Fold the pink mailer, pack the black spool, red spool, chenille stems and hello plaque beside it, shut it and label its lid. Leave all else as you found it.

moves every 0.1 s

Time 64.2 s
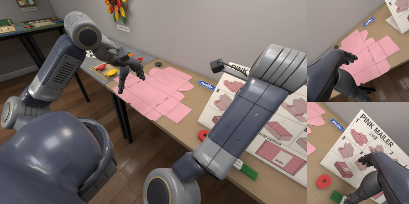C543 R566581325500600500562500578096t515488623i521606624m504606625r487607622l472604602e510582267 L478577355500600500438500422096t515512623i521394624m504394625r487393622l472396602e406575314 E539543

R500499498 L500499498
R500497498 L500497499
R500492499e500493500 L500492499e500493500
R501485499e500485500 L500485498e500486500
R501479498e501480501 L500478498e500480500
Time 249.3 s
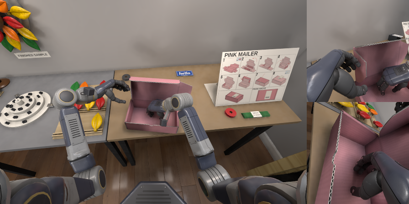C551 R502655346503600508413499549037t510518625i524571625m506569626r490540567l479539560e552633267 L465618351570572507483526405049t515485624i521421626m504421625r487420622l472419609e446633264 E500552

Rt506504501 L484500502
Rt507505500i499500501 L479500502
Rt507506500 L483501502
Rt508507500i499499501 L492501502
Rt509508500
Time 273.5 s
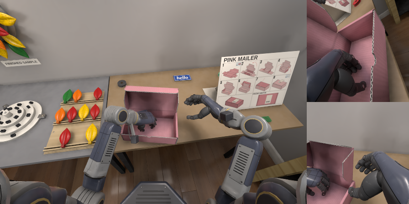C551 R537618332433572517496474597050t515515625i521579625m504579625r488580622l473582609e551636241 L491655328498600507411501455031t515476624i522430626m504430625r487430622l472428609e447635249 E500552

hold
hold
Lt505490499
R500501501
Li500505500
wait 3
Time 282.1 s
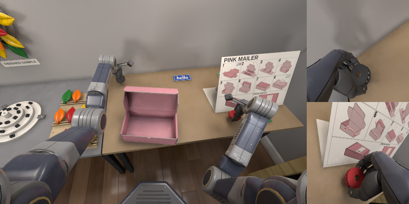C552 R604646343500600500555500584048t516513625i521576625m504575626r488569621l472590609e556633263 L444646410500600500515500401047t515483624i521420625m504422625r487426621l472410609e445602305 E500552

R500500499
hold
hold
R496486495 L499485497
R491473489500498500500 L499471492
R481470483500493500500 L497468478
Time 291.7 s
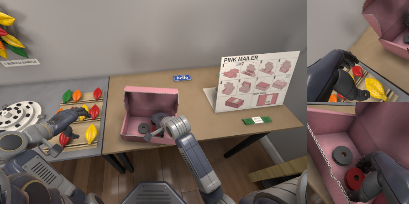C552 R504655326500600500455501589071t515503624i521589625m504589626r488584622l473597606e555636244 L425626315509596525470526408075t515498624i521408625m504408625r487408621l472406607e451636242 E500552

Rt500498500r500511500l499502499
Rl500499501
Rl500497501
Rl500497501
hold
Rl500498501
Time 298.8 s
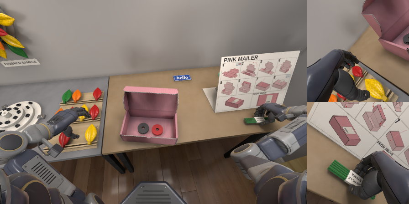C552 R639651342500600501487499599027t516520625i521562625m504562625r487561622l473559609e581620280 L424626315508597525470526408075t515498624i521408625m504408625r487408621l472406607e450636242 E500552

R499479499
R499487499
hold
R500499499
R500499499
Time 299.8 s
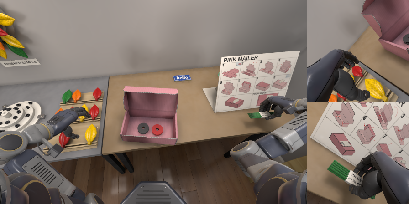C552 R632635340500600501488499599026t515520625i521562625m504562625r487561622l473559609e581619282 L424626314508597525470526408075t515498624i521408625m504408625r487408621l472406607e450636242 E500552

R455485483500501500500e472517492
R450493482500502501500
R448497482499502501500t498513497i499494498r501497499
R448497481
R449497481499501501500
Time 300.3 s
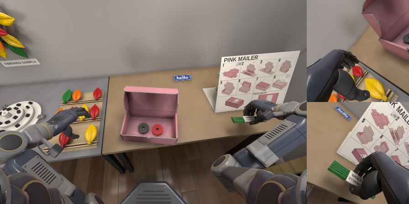C552 R608632331500600501490499600026t515520624i521562625m504562625r488561622l473559609e565629273 L424626314508597525470526408075t515498624i521408625m504408625r487408621l472406607e450636242 E500552

R449498481500502501500
R448498482
R449497482499501500500
R449497482499502500500
R449497482
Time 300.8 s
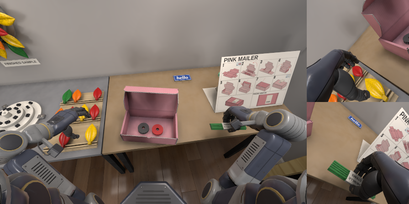C552 R578630320501600501494499600026t515520624i520562625m504562625r488561622l473559609e554635254 L425626315508597525470526408075t515498624i521408625m504408625r487408621l472406607e450636242 E500552

R449497481500501501500
R450498482499502501500
R450498483499502501500
R449498485500503501500
R448498486500504500500
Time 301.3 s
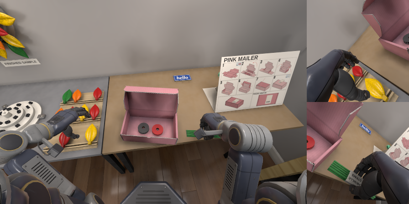C552 R550629311500600500499500600026t515520624i520562625m504562625r488561622l473559609e553635235 L425626315509596525470526408075t515498624i521408625m504408625r487408621l472406607e450636243 E500552

R448498488500505500500
R448498492500505501500
R449499497500504501500
R450499504500503501500
R451499508
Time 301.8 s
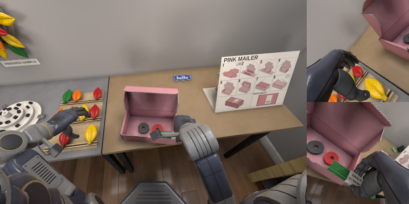C552 R521629309500600500505500600026t515520624i520562625m504562625r488561622l473559609e555636243 L425626315509596525470526408075t515498624i521408625m504408625r487408621l472406607e450636243 E500552

R453499511
R454499514
R457501518500500500500
R462504522
R474511527
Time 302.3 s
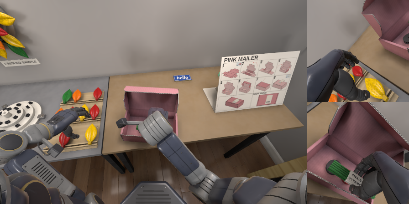C552 R498630319501600500506500600026t515520624i520562625m504562625r488561622l473559609e545633262 L425626315509596525470526408075t515498624i521408625m504408625r487408621l472406607e451636242 E500552

R486520530
R496529521
R501535509
R502533502
R502527499
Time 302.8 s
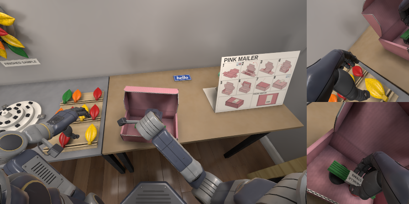C552 R495646327500600500506500600026t515520624i520562625m504562625r488561622l473559609e547634259 L425626315509596525470526408075t515498624i521408625m504408625r487408621l472406607e451636242 E500552

R501521499
R501516499
R501508499
hold
hold
Rt499507499i500497500m500499500r500498499
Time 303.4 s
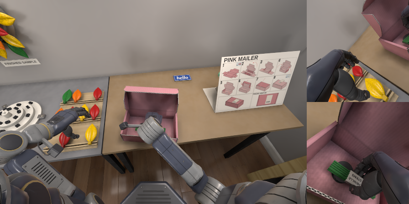C552 R495652327500600500506500600026t515520624i520562625m504561625r488561622l473559609e549635256 L425626315509596525470526408075t515498624i521408625m504408625r487408621l472406607e451636243 E500552

Rt500499500i500499500m500499500r500499500
Rt500498500i500502500m500502500r500502500l500502500
R501501499t500498500i500503500m500503500r500503500l500503500
Rt500498500i500505500m500505500r500505500l500505500
Rt500494500i500511500m500511500r500510500l500512500
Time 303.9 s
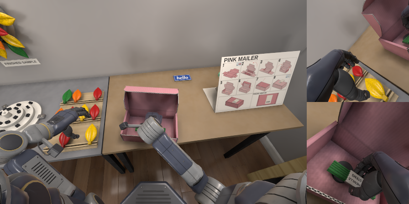C552 R495652327500600500506500600033t515516625i521565625m504563625r488564622l473562609e549635256 L425626315509596525470526408075t515498624i521408625m504408625r487408621l472406607e451636242 E500552

Rt500486499i500518500m500520500r500517500l498520501
Rt500481499i500524500m501530499r500523500l497527499
Rt500479499i500527500m500530500r500528500l500523496
Rt500487500i500518500m500520500l501516495
Rt500495500i500510499m500508500r500513499l502510496
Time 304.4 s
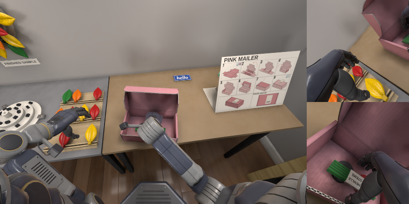C552 R495652326500600500506500600092t515492624i521598626m504600625r487597622l472593608e549635255 L425626315509596525470526408075t515498624i521408625m504408625r487408621l472406607e451636242 E500552

Ri500502500m500501500l500507497
Rl499505498
hold
hold
hold
R500492499
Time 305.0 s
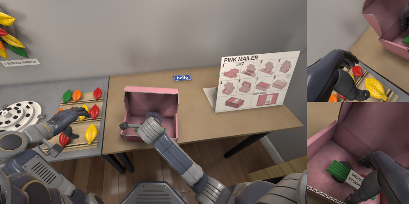C552 R495652326500600500506500600093t515493624i521600626m504601625r487601621l472600605e549635255 L425626315509596525470526408075t515498624i521408625m504408625r487408621l472406607e451636242 E500552

R500478499
R501467498
R501460497
R504462488
R509471472
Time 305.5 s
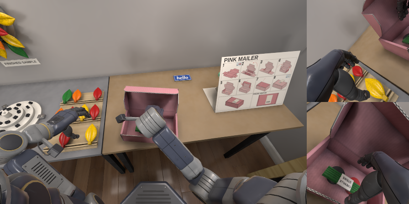C552 R496635324500600500506500600093t515493624i521600626m504601625r487601621l472600605e545633263 L425626315509596525470526408075t515498624i521408625m504408625r487408621l472406607e451636242 E500552

R518481463500498500500
R531490466500494500500
R542496474499491500500
R549499482499489500500
R551500488500489499500
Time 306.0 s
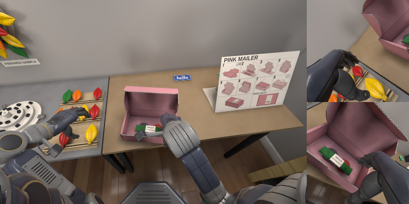C552 R514630309499600500493500600093t515493624i521600626m504601625r487601621l472600605e554636247 L425626315509596525470526408075t515498624i521408625m504408625r487408621l472406607e451636243 E500552

R551500491500492499500
R551499496500496500500
R551499501500501500500
R550499508500505499500
R546499517500508499500
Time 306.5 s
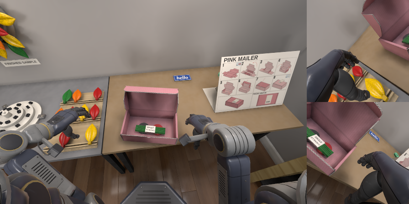C552 R542629310500600500489500599093t515493624i521600626m504601625r487601621l472600605e554635233 L425626315509596525470526408075t515498624i521408625m504408625r487408621l472406607e450636243 E500552

R535501530500507500500
R519502542500505500500
R507501548
R499501550501501499500
R495502550
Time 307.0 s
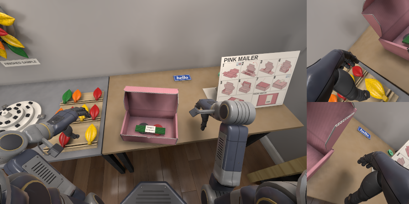C552 R552630329499600499497501600093t515493624i521600626m504601625r487601621l472600605e552635255 L425626315509596525470526408075t515498624i521408625m504408625r487408621l472406607e450636242 E500552

R494502550
R495502551502499500500
R495502551
R495502551
R494502550
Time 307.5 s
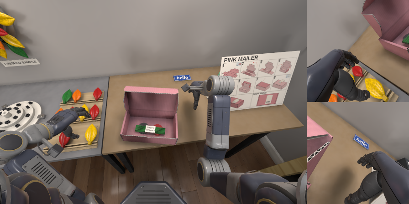C552 R549632361500600500496500600093t515493624i521600626m504601625r487601621l472600605e552629275 L425626315509596525470526408075t515498624i521408625m504408625r487408621l472406607e450636242 E500552

R494502550
R495502551
R495503551
R496505550
R497509548
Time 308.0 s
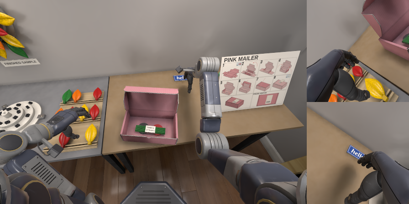C552 R546634389500600500496500600093t515493624i521600626m504601625r487601621l472600605e551617294 L425626314509596525470526408075t515498624i521408625m504408625r487408621l472406607e451636242 E500552

R499512545
R500513537
R501511527
R501507516
R500503506
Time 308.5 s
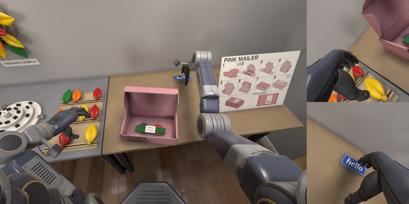C552 R546639407500600500496500600093t515493624i521600626m504601625r487601621l472600605e551605305 L425626314509596525470526408075t515498624i521408625m504408625r487408621l472406607e451636242 E500552

hold
hold
hold
R500500499501499500500 B503497502
B511487509
